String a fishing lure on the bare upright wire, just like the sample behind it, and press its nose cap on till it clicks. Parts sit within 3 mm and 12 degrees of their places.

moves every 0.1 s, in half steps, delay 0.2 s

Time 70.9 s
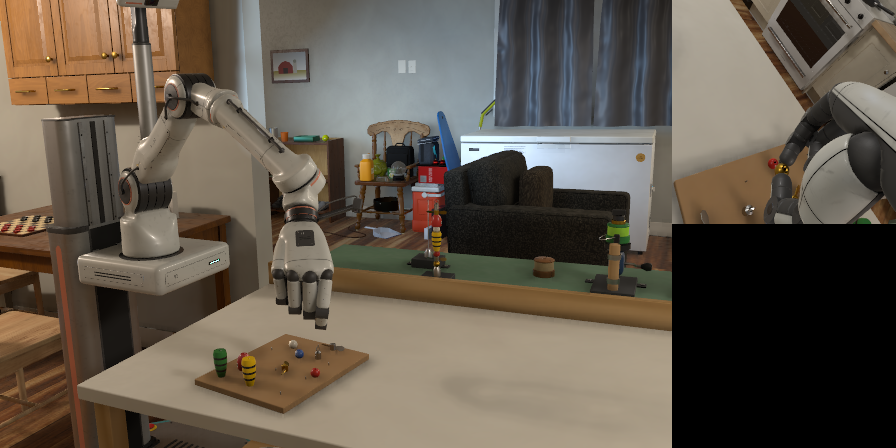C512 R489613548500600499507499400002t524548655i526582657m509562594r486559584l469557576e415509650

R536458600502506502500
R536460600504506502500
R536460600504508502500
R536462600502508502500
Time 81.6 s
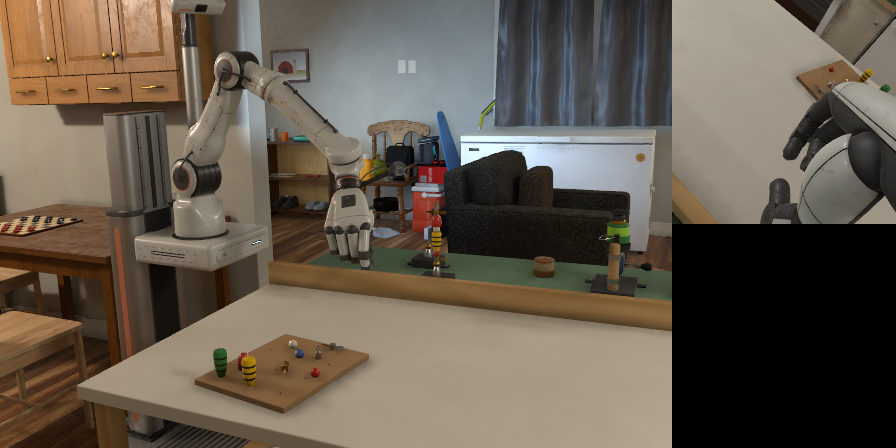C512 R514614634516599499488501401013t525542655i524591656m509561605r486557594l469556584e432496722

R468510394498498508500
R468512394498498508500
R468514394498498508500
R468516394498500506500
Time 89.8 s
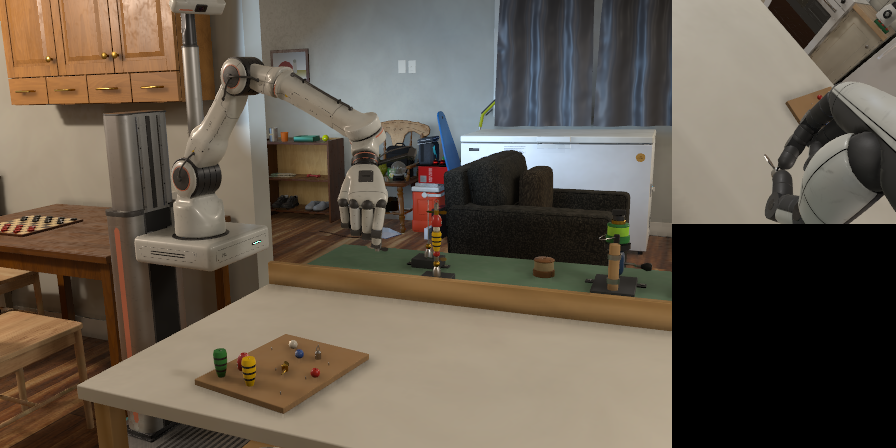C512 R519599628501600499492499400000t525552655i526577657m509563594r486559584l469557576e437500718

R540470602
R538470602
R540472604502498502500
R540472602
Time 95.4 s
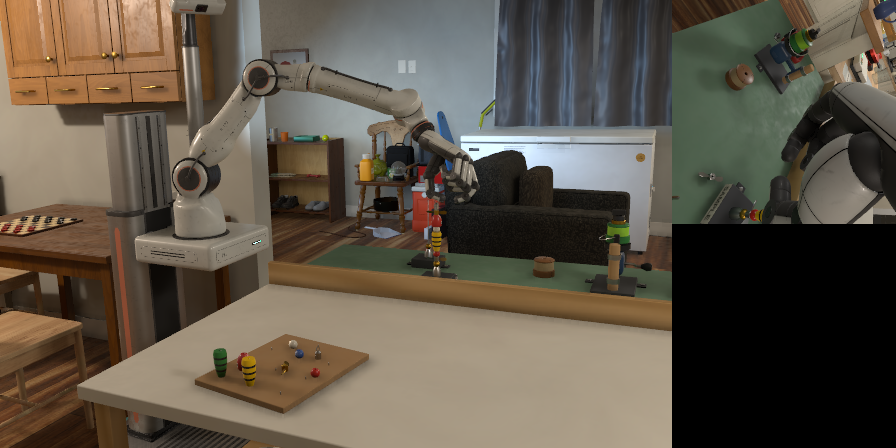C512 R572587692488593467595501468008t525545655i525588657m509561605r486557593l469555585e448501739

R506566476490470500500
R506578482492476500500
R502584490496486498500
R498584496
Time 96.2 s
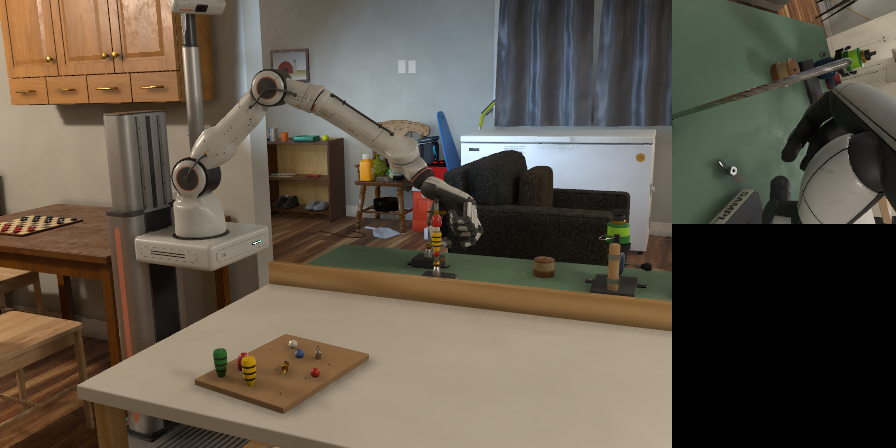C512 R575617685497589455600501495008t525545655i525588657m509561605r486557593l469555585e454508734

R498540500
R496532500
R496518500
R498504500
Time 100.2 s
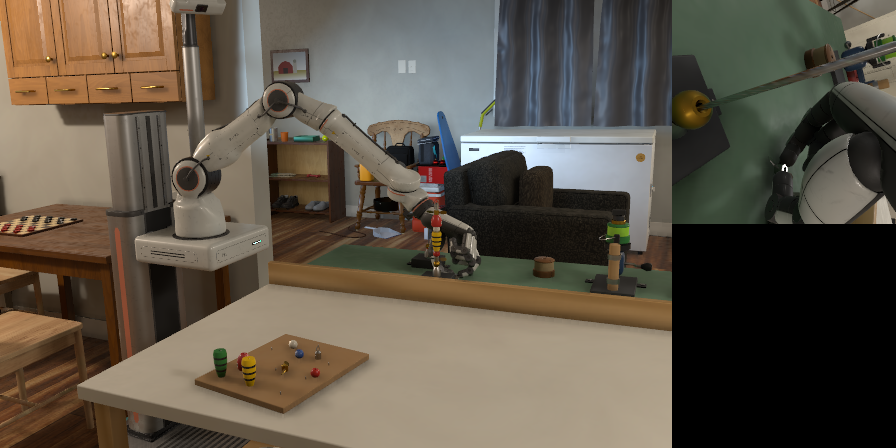C512 R575636685498589455600500495000t524551654i526581656m509562597r486558586l470557578e461517732

R496476500
R496480500
hold
hold
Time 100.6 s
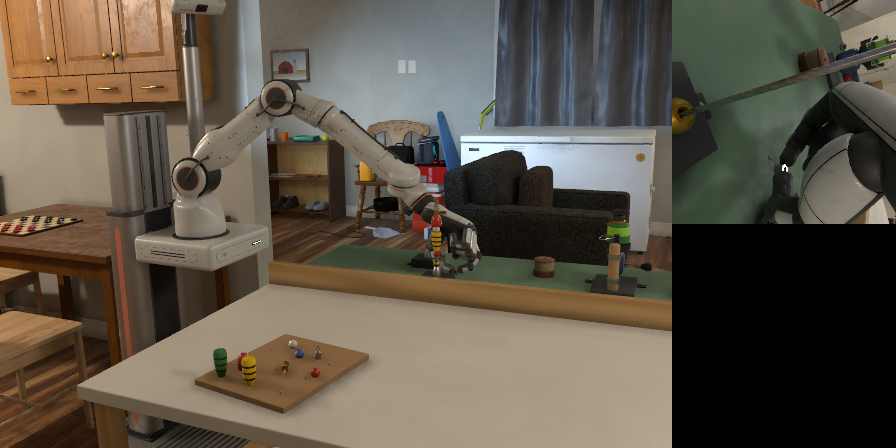C512 R575632685498589455600500496000t524551654i526581656m509562597r486558586l470557578e460515732

hold
R498478500
R498452500
R498428500
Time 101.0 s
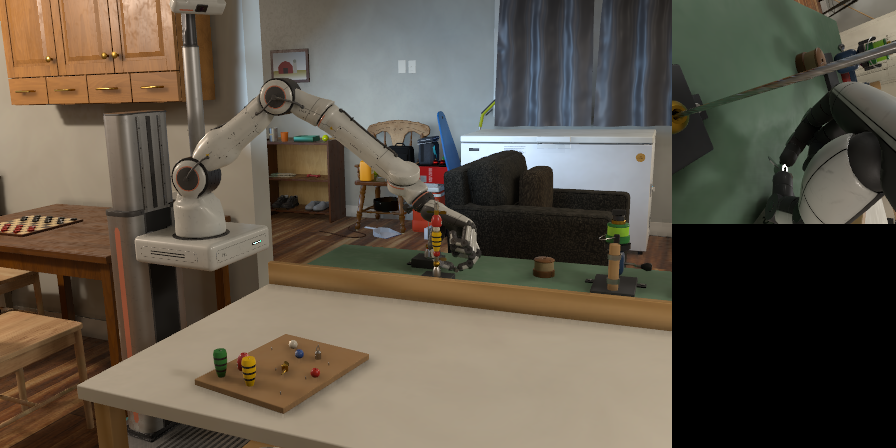C512 R575631685498589455600500495000t524551654i526581656m509562597r486558586l470557578e460514732

R498418498
R498412498
R500410500
R508414508500506500500
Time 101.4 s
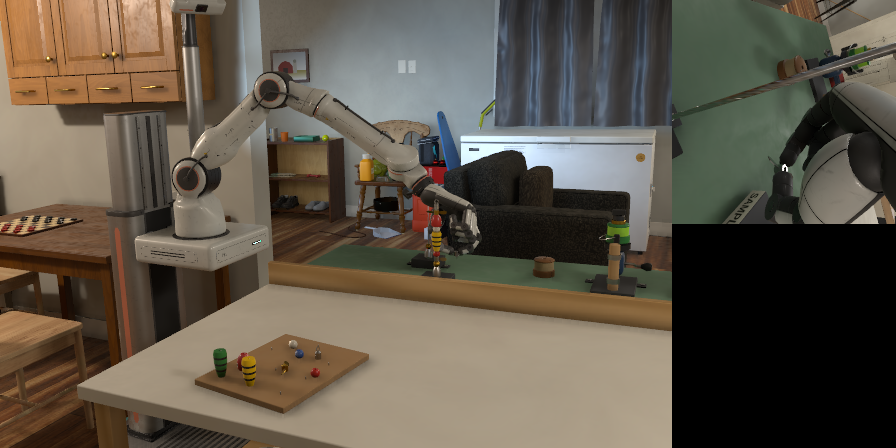C512 R575618685498589454600500496000t524551654i526581656m509562597r486558586l470557578e455509734

R520422518500512500500
R536448534500520502500i501497499
R550472544500526502500m500500499r499501499l500500499
R558492552498530500500m500500498r499501498
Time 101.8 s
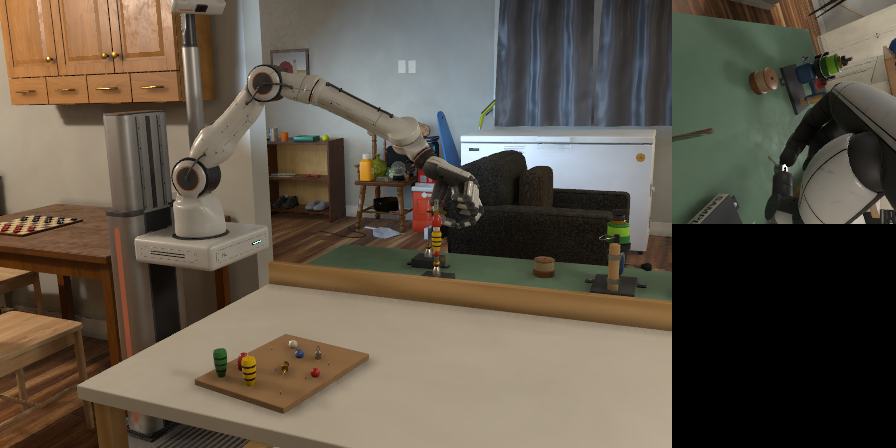C512 R577602686497589455600499493000t524551654i526581656m509562597r486558586l470557578e452505736

R560498550498532500500t501503499i500497498m500500497r499501497l500501498
R552508546498528500500m500501497r500501497l501501498
R546520542498524500500i500497499m500501497l501501498
R536536532498520498500
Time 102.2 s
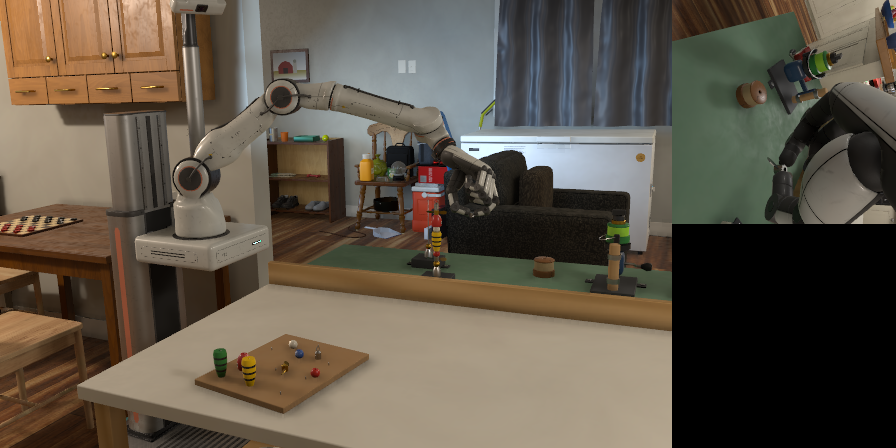C512 R589596697486589457596501471000t524551654i526580656m509563595r486559584l469557577e464517741

R526560524498514498500t500502499r500501499
R514578514498508500500t500500501i500500501m500498513r500498512l501497510
R504586504498504500500t499503502i500497502
R500584498
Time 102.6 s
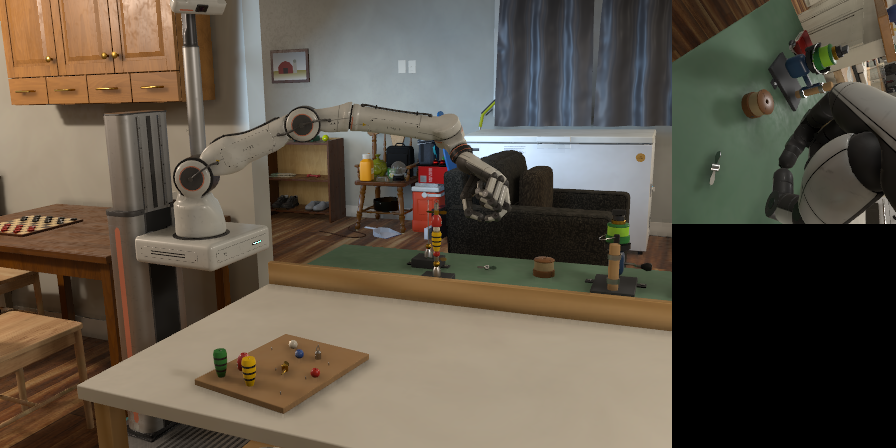C512 R597602704480589460590501457000t525554653i526578655m509563592r486559582l469558575e475537746

R498586500t499504500i500496500l500500502
R498574500t500501499i500498499
R496538500t501503498i501496498m500501498r500500497l500500498
Rt501502499i501497498m500500495r500500496l501500496
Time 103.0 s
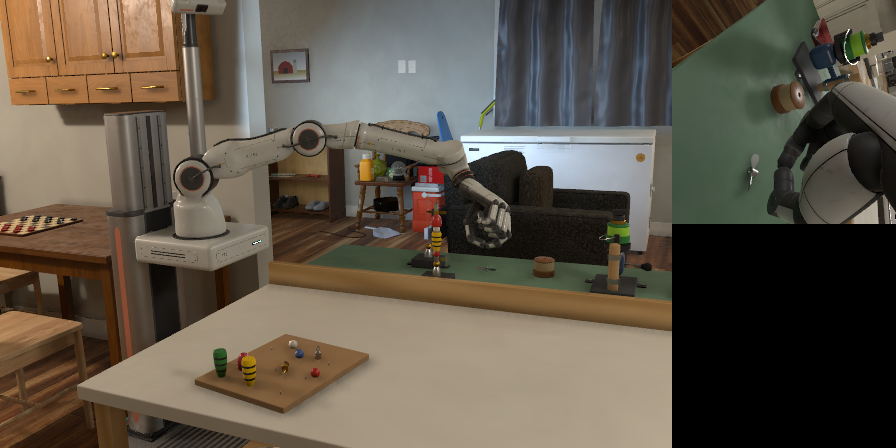C512 R598623705479589460589501454000t524557655i526576657m509561605r486557594l470555585e478546746

Rr500500496
Ri500498499m500500496r500500496l501501496
Rm500501497r500501496
Rt500502499l500501498 B500503500
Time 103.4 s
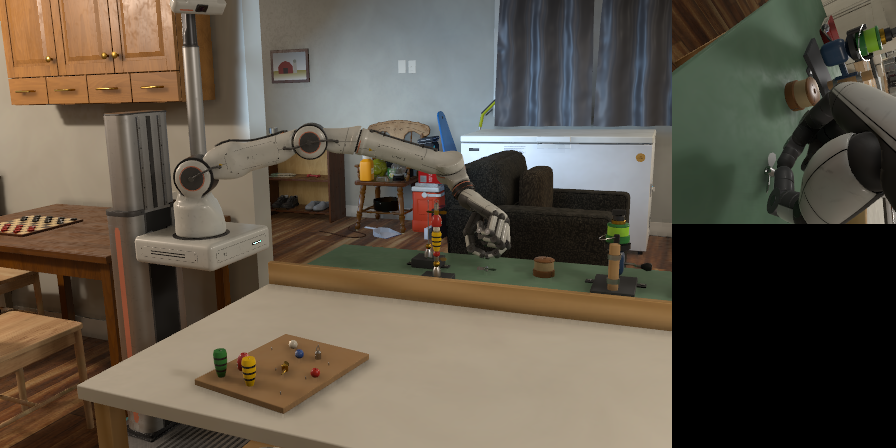C512 R598628706479589460589500454000t525557654i527575657m509561600r486557590l470555581e479547746

Rm500500498l500501499 B500512500
B500525500
B499538501
B499549501
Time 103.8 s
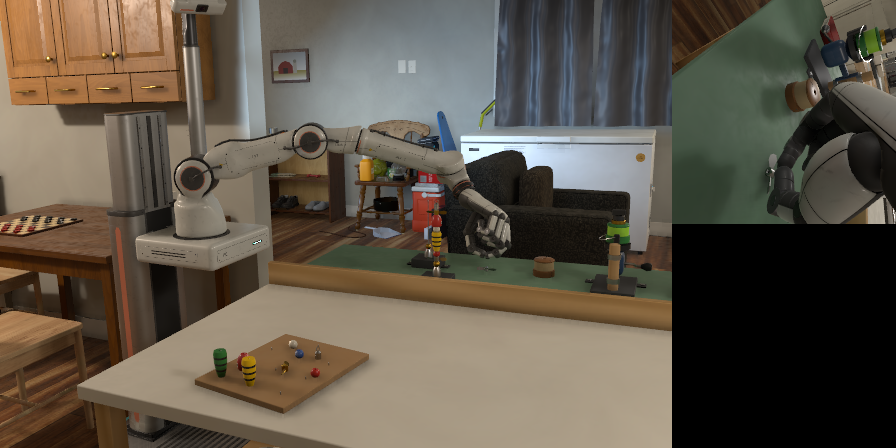C512 R599628707479589460589500454000t524557654i526575657m509562597r486558587l470557578e480547748

Rt500501499 B499557501
B500562501
B500561501
B499558501
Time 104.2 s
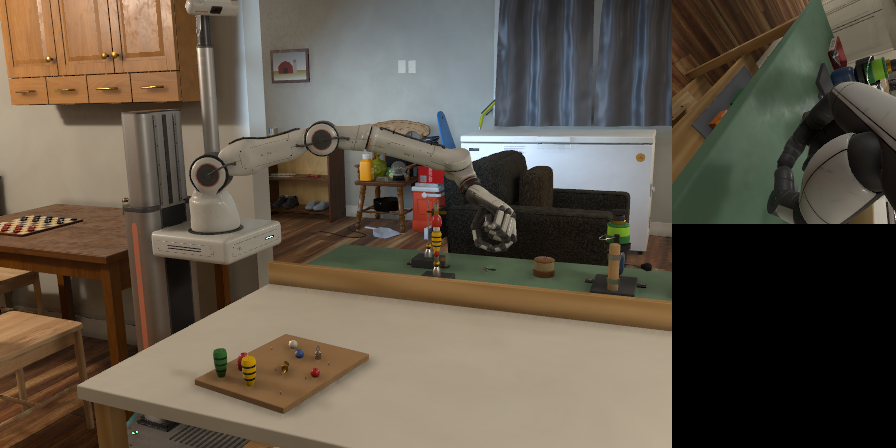C512 R607628722479589460589500455000t524557654i526575657m510562597r486558587l470557578e489547766

Ri500499499 B499551501
B499543501
B500531501
B500518501
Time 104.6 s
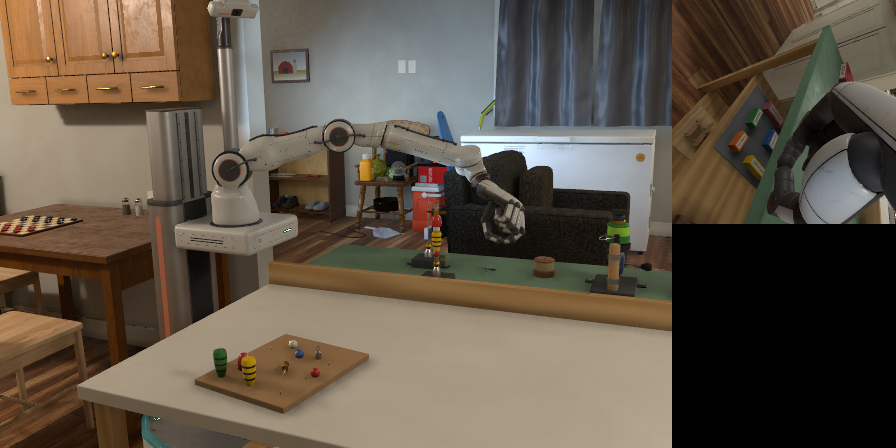C512 R619629746479589459589500455000t524557654i526575657m510562597r486558587l470557578e500547788

hold
hold
hold
hold
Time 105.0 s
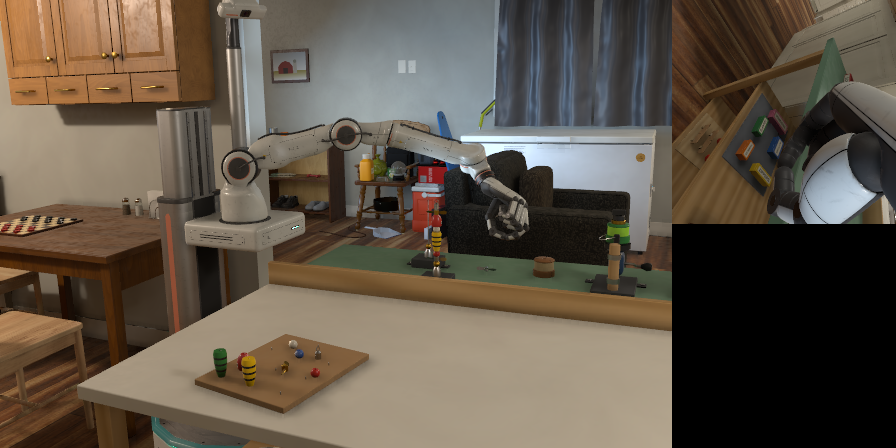C512 R625629757479589459589500455000t524557654i526575656m510562597r486558587l470557578e505547797

hold
R488494480502504498500t500501500i500500499m499500501
R478492460504512496500t500495500i499506500m499500503r500500502l500499502
R470490444508522494500t500487502i498513500r500498504l501498504
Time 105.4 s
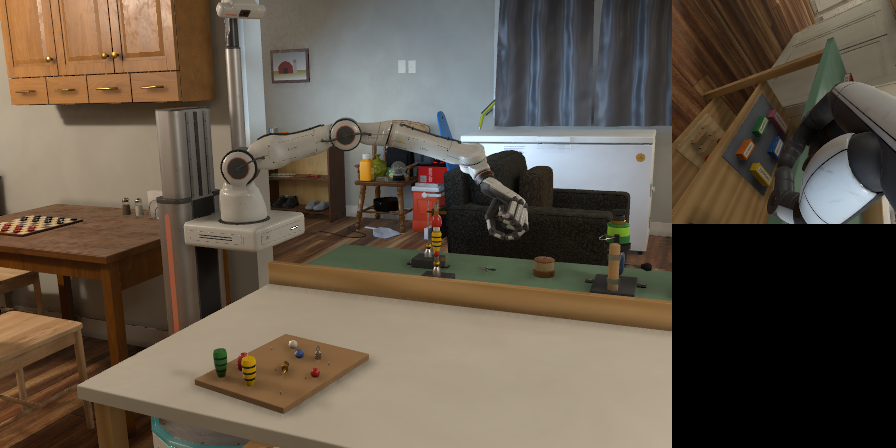C512 R625629757479589459589500455000t524557654i526575656m510562597r486558587l470557578e505547796

R466494440510530494500t500486501i498515501m500500503r500498505l501498504
R466494438512534492500t500490500m500500503r500499504l501499504
R466498442512534492500m500500503
R468496444510536490500m500500503r500501502
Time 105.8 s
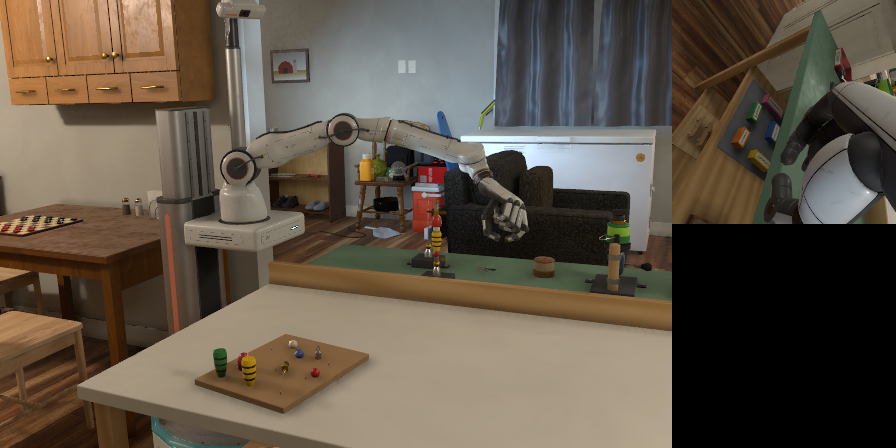C512 R619627747478592467582499443006t524546655i525587656m509562600r486556591l470555582e503543792

R468496448510536490500m500500503
R470498448508536490500m500500503l500500501
R470500450508536490500
R470500450506536488500i500500499
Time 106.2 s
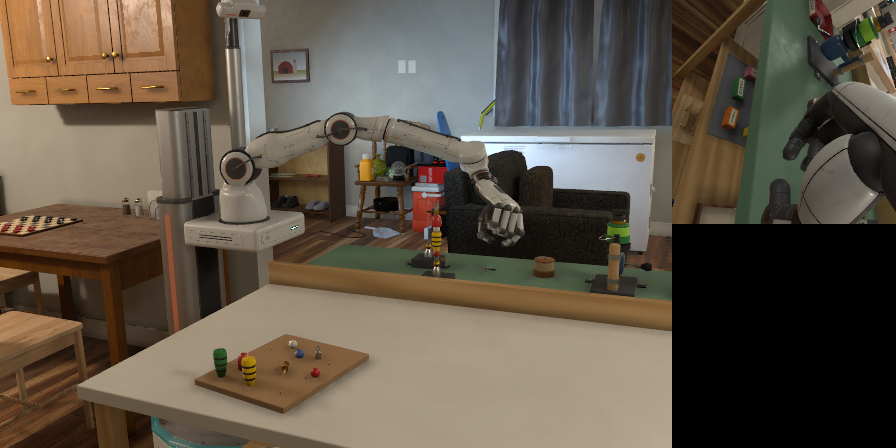C512 R613628735478596482564500423013t524542654i524592657m509562603r486557593l470555584e502542786

R470500450506534488500
R470500450506534488500
R470500448504534486500
R468500446502534486500
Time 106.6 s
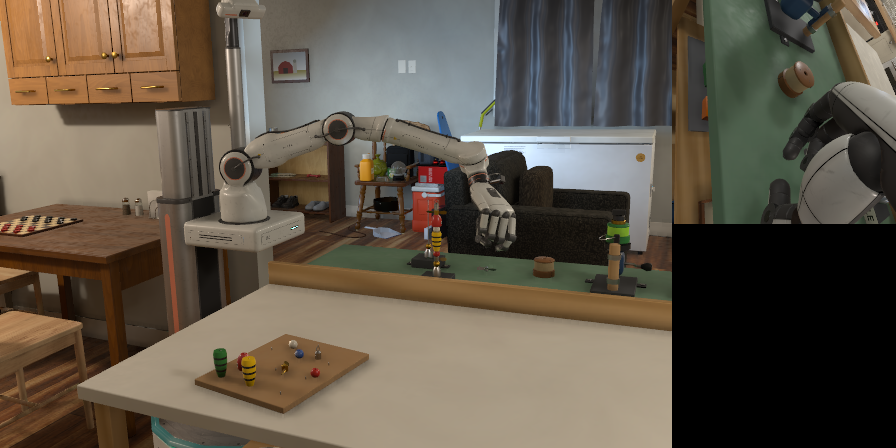C512 R607628725483598492541500409013t524542654i524592656m509561605r486557594l470555585e501541781

R466502444502536486500
R464506442502534486500
R466506442502530488500
R470506452500522492500
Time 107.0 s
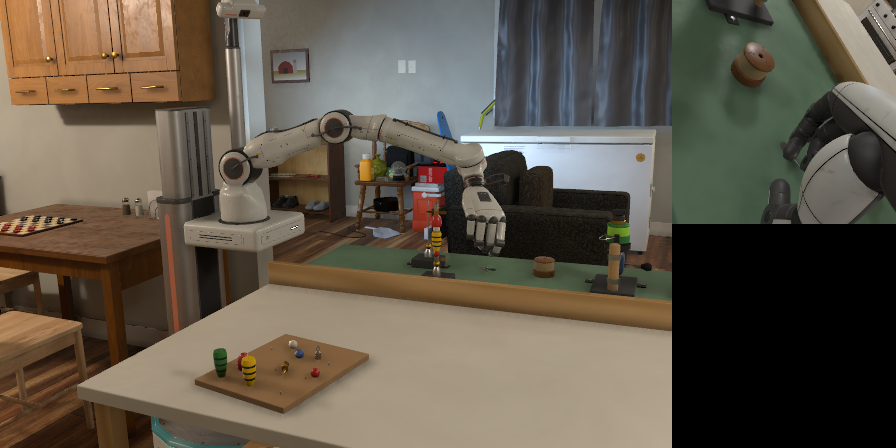C512 R601629714493600499516500401013t524542654i524592656m509562605r486557594l470555585e499540776

R478506464500512496500
R488502482
R494498494498502500500
R498498500
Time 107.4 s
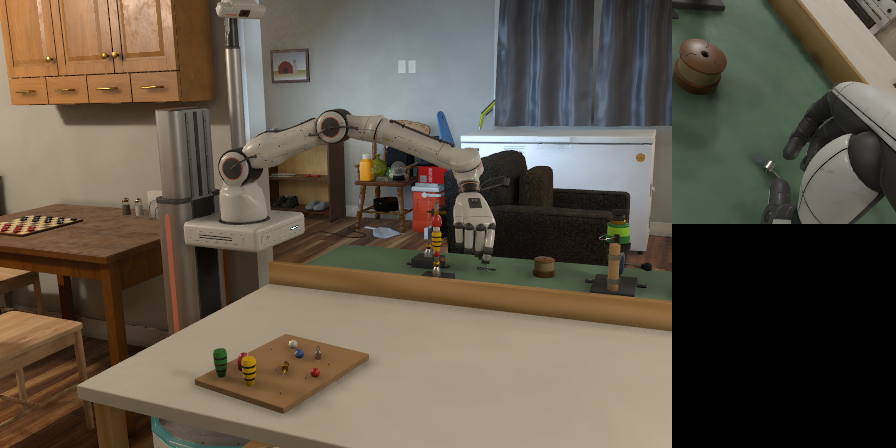C512 R596631704500600501499501400013t524542654i524592656m509562605r486557594l470555585e497539771

hold
R498498498
R504500492
R510502484
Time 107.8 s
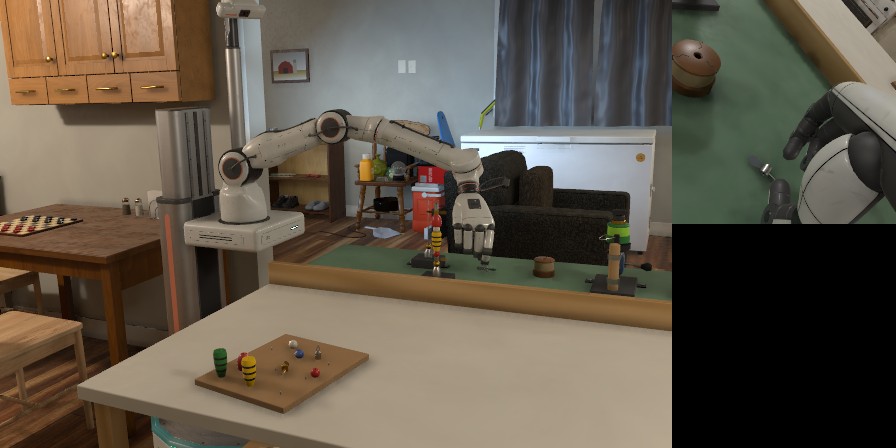C512 R595631703500600500498500400013t524542654i524592656m509562605r486557594l470555585e497539771

R512504482
R510504482
R506506488
R500510496
